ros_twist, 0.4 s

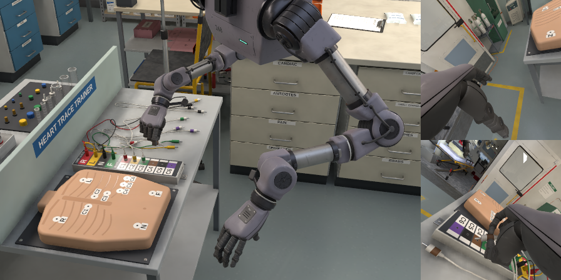R 263 -205 96, 26 13 -96, 72 64 28, 2, tips 15 33 109, 22 55 110, 5 45 63, -12 43 56, -28 40 51. L 329 383 140, 0 0 -100, -100 0 0, 96, tips 15 12 123, 26 -105 124, 5 -106 125, -16 -106 122, -40 -102 103. Base. Camera 852 1061 1044, -45 -69 -56, -83 55 -1

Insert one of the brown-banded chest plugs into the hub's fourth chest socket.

right_twist: {linear: {x: 0.040, y: 0.020, z: 0.017}, angular: {x: -0.30, y: -0.55, z: 0.34}}
right_gripper: {position: 0.000}
right_thumb: {thumb_x: 0.000, thumb_y: 0.000, thumb_z: 0.000}
right_index: {index_x: 0.000, index_y: 0.000, index_z: 0.000}
right_middle: {middle_x: 0.000, middle_y: 0.000, middle_z: 0.000}
right_ring: {ring_x: 0.000, ring_y: 0.000, ring_z: 0.000}
right_little: {little_x: 0.000, little_y: 0.000, little_z: 0.000}
left_twist: {linear: {x: 0.000, y: 0.000, z: 0.000}, angular: {x: 0.00, y: 0.00, z: 0.00}}
left_gripper: {position: 0.096}
left_thumb: {thumb_x: 0.000, thumb_y: 0.000, thumb_z: 0.000}
left_index: {index_x: 0.000, index_y: 0.000, index_z: 0.000}
left_middle: {middle_x: 0.000, middle_y: 0.000, middle_z: 0.000}
left_ring: {ring_x: 0.000, ring_y: 0.000, ring_z: 0.000}
left_little: {little_x: 0.000, little_y: 0.000, little_z: 0.000}
cmd_vel: {linear: {x: 0.000, y: 0.000}, angular: {z: 0.000}}
